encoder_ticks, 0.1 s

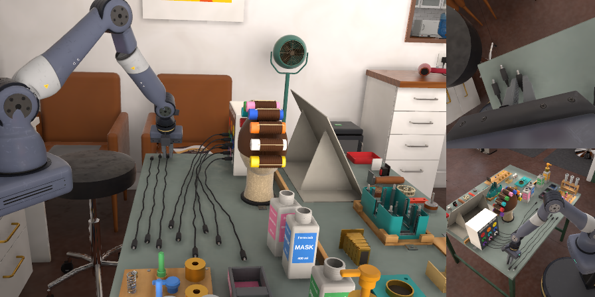R joints 9 59 83 39 27 -80, 601 -26 24, 31 24 -92, 62 -79 0, 12. Torso joints 524. Base. Camera -439 -1042 545, 76 56 -32, 60 -80 4
2156,2715,2998,2486,2358,1133,12,524,0,0,2048

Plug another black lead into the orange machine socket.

2148,2675,3025,2442,2324,1282,0,524,0,0,2048
